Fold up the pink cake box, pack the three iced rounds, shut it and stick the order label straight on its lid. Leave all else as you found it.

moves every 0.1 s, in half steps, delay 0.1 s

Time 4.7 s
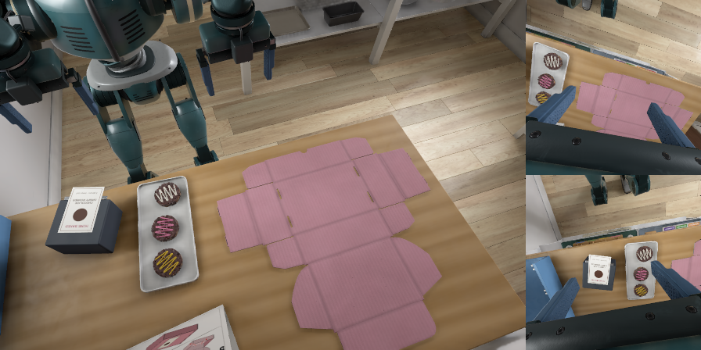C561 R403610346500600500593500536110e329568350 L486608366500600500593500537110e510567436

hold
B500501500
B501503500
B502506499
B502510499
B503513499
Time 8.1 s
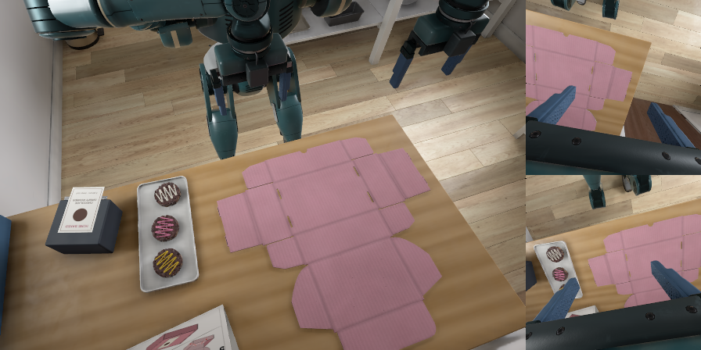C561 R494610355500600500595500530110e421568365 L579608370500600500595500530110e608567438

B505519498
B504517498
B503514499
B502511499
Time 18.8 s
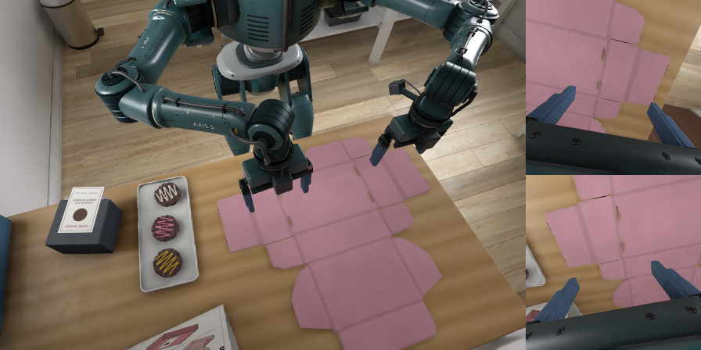C561 R506643320508599492594495534110e434604354 L574645346495600498595505530110e615606410

R484510514517504505500e500508500
R492504507510502503500e502506499
R497502503
hold
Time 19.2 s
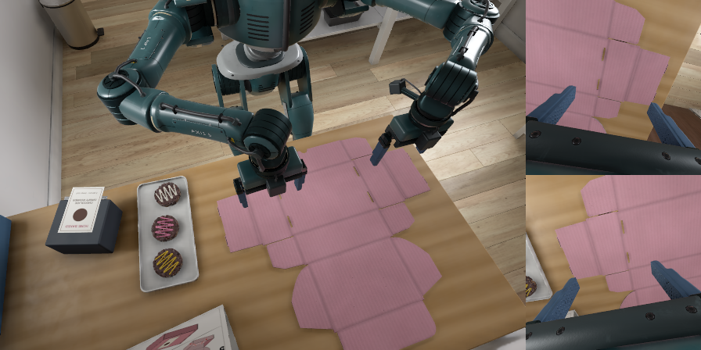C561 R503645323505600502595495531110e434605354 L574645346495600498595505530110e615605410

hold
R500500500
R501502497500500500480 L501502497500500500480
R506522481 L507522478
R513546459 L513548457
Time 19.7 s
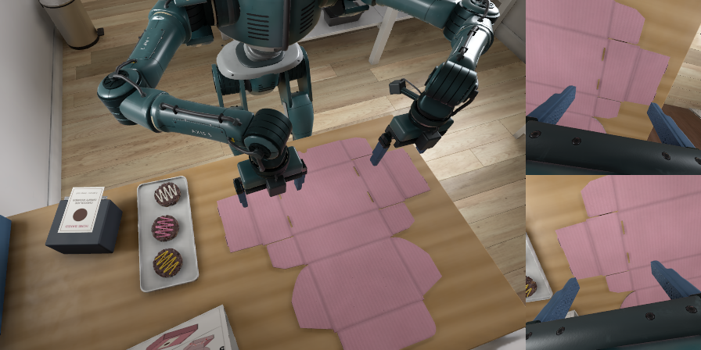C561 R503645323505600502595495531107e434605354 L574645346495600498595505530110e615605410

R517560445 L516562443501500502500
R516562443 L517562441
R517560445498502501500 L518560443
R517560445 L518560443
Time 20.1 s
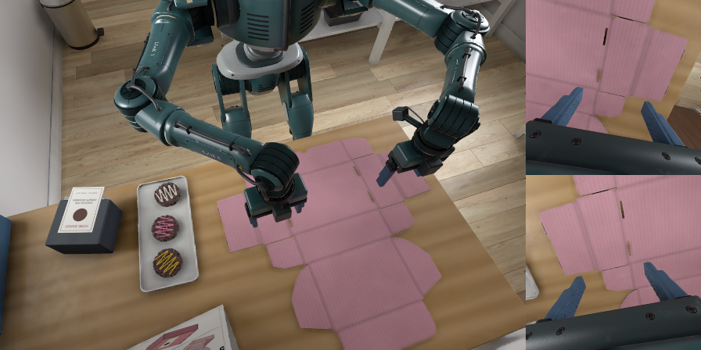C561 R506656313505600502595494531090e441610353 L577656335494600499595506530090e610610405

R517558445 L517560441
R516556448 L516558443498498501500
R511536464 L510538462
hold
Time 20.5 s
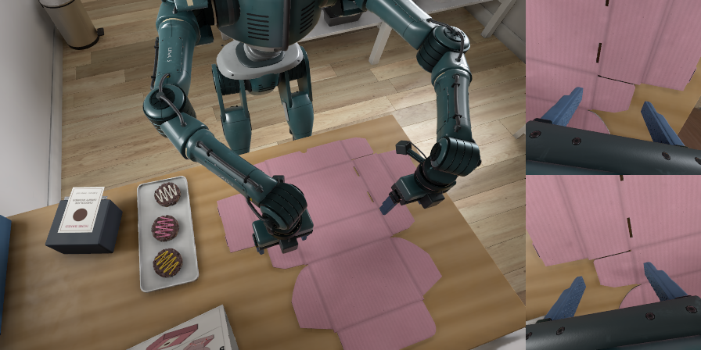C561 R510668302505600502595495530090e454615353 L581669323494600499595506530090e599615398

R501500497 L501500497
L500500500499500498500
hold
R500502500 L500502500
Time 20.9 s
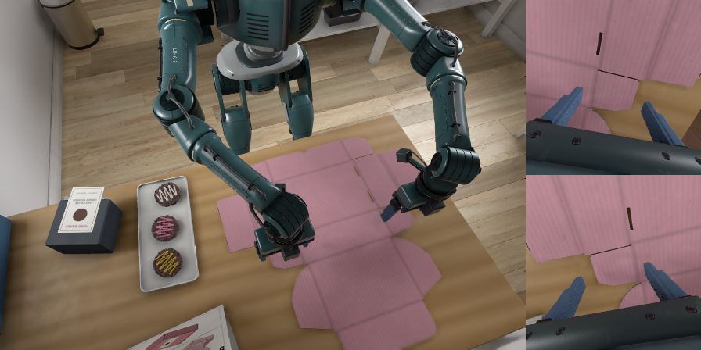C561 R511670300505600502595495530090e456615353 L581671321494600499595506531090e597616397

R504518499500502500500 L500516500
R508536499 L500534500500498500500e498508501
R508540499 L499540498
R504532501 L499530498
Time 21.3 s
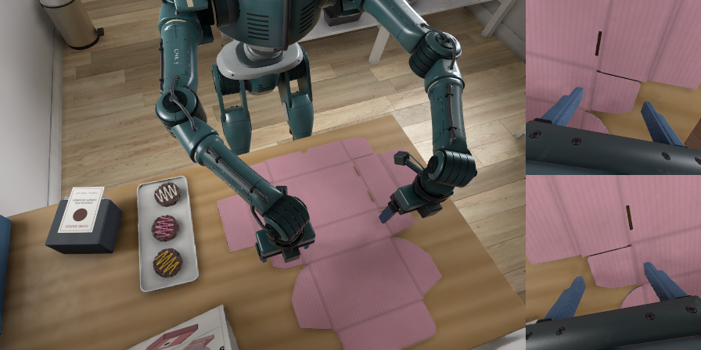C561 R512674300505600502595495529090e458617353 L581675321495600499595505531090e596617397

R507516502 L493518498
R512508504 L488508496
R517508505 L483508495
R520508508 L479508495
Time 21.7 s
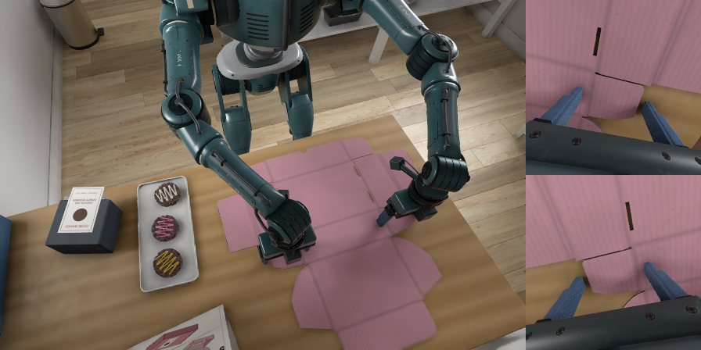C561 R512677299504600501596496529091e459619354 L581678321496600498595504532090e595618396

R513508512 L482508502
R506506523501500497500e477498495 L482508515
R499508540 L480508535501502504500
R492508556 L475508549
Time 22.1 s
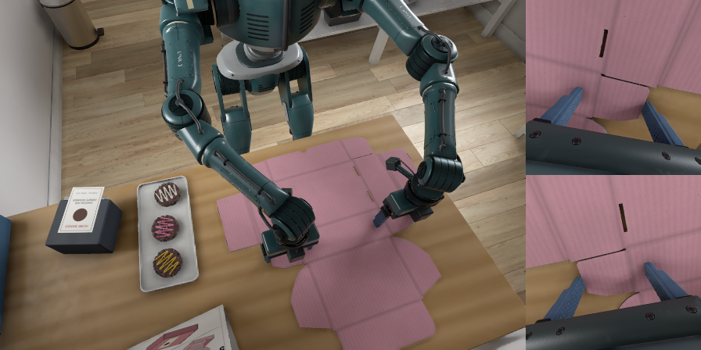C561 R514677301504600500596496529091e458618354 L579678321496600498595504532092e596618396

R490508563 L472508554501502504500
R490508563504502499500 L471510557
R494508555 L474510547
R498506541504502499500 L478508535503500503500
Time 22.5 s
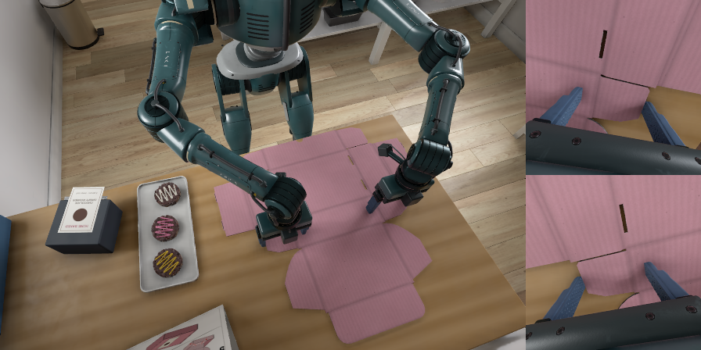C561 R510677311504600500596496529092e446619353 L576678331496600497595504530092e606619403

R503502527501500508500 L481504519506500494500
R507494514496500518500 L484496508509500482500
R513484508498500518500 L484486502507500483500
R518476509501500508500 L480478498504500492500
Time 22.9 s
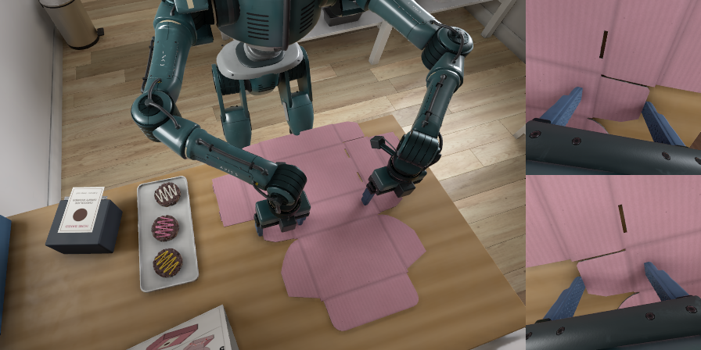C561 R509676316497600498596504528092e445618353 L574677336503600500595497530092e606618403

R522468509501500502500 L479470495502500499500
R525466510500498500500 L475466494500502500500
R525472510 L474472492500502500500
R524480508 L475480494
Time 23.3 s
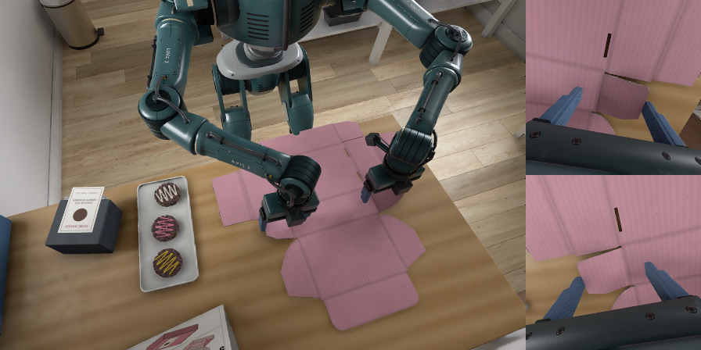C561 R511670317490599497596510527092e449615353 L572671335509600503595491530092e603615401

R519490506501500496500 L479488495
hold
hold
hold
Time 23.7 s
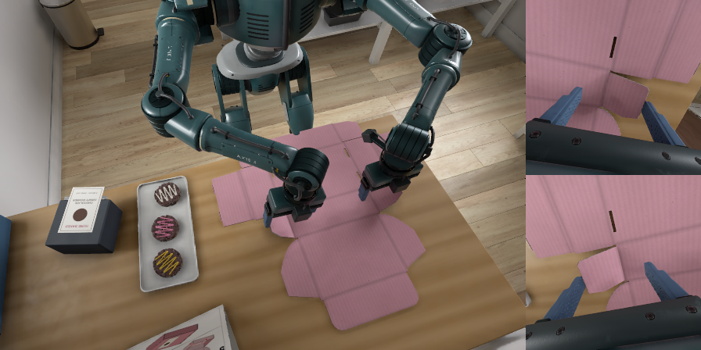C561 R513667318490599496596511527092e451614353 L570668335510599503595489530092e601614399

R491502499505498485500e468500501 L507504502495500517500e524504515
R476504492508498474493 L521504505493500528493
R462514488510498467500 L536516511491500535500
R460526489510500462490 L536526513489500536495
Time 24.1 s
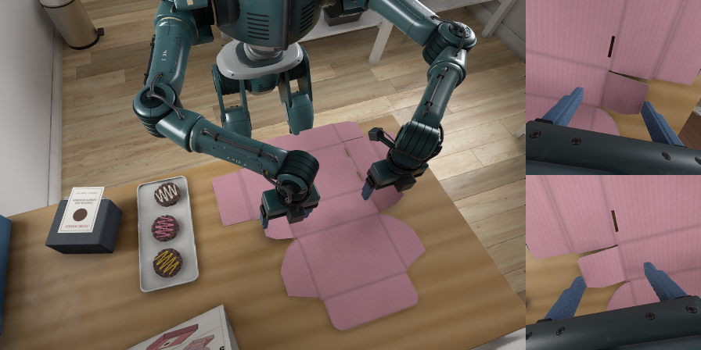C561 R511667317499600499596502528090e445614353 L572668335501600500595499530085e606614402

R469530492512500462500 L527532510488500538500
R486528496512500462495 L512528504488500538495
R506514500512500462500 L495514498488500538500
R517500505512500462495 L481498494488500538495
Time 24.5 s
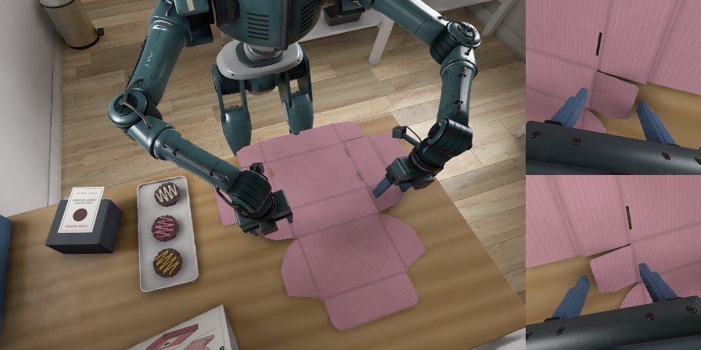C561 R505672315525596507592474528075e431621356 L578674337474596492592527529075e616622413

R517484505510500469500 L481482494490500531500
R512476504507500478492 L489474498493500522492e511500513
R514470504502502489500 L486472496496500512500
R520474508501500496493 L481474494499500504493
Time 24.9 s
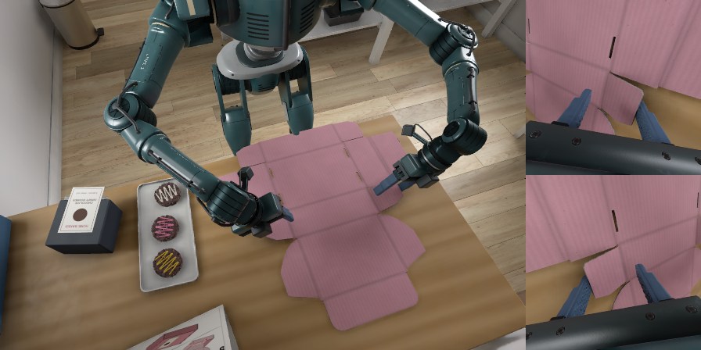C561 R508670316546588514584452525062e426626358 L575671336454587485583549526062e619625417

R531474508 L471474491
R538474510500500500495e520486491 L464474487500500500495
R539478509e520484491 L462480488
R538484512500500500495 L462486488500500500495
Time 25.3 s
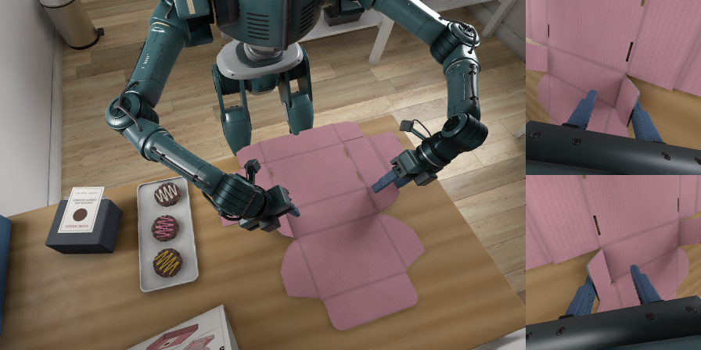C561 R513664318548587514583450525050e429624357 L569665334452586485582550526050e617623415

R540494511 L459494487
R543502513500500500494 L459502487500500500495
R543512513 L459512487
R540520511 L460520489
